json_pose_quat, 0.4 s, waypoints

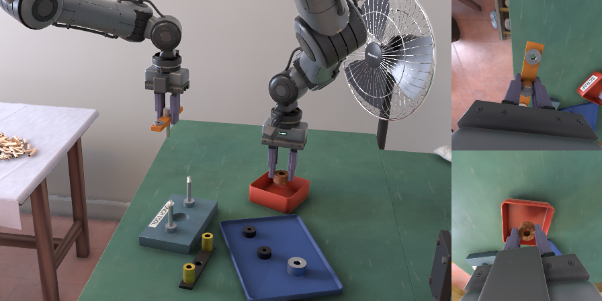R 477 -227 70, 0 1 -100, 1 -100 -1, 33. L 524 71 146, 0 0 -100, 0 -100 0, 25. Base. Camera -756 -457 702, 87 26 -42, 30 -95 3
{"right": {"position": [0.477, -0.227, 0.070], "rotation": [0.003, -1.000, -0.007, 0.002], "gripper": 0.033}, "left": {"position": [0.524, 0.071, 0.146], "rotation": [0.001, -1.000, -0.001, -0.001], "gripper": 0.025}, "base": [0.000, 0.000, 0.000]}

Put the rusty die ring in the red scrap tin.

{"right": {"position": [0.480, -0.227, 0.034], "rotation": [0.002, -1.000, -0.006, 0.001], "gripper": 0.023}, "left": {"position": [0.524, 0.072, 0.148], "rotation": [0.000, -1.000, -0.002, -0.001], "gripper": 0.015}}
